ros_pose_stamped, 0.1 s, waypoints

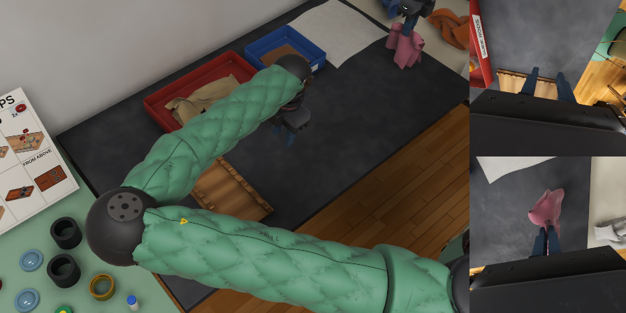R 685 -434 151, -1 0 -100, 0 -100 0, 5. L 618 124 153, 0 0 -100, -100 0 0, 36. Base. Camera 106 683 1091, 46 -37 -81, -62 -78 0
right_pose: {position: {x: 0.6846, y: -0.4339, z: 0.1509}, orientation: {x: 1.000, y: 0.000, z: -0.004, w: 0.001}}
right_gripper: {position: 0.0049}
left_pose: {position: {x: 0.6176, y: 0.1236, z: 0.1527}, orientation: {x: -0.708, y: 0.706, z: 0.000, w: 0.001}}
left_gripper: {position: 0.0356}
base: {forward: 0.0000, left: 0.0000, turn_left: 0.000}

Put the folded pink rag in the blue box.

right_pose: {position: {x: 0.7356, y: -0.4125, z: 0.1511}, orientation: {x: 1.000, y: 0.004, z: -0.002, w: 0.001}}
right_gripper: {position: 0.0000}
left_pose: {position: {x: 0.6170, y: 0.1232, z: 0.1525}, orientation: {x: -0.709, y: 0.705, z: -0.005, w: 0.003}}
base: {forward: -0.0001, left: 0.0006, turn_left: 0.000}
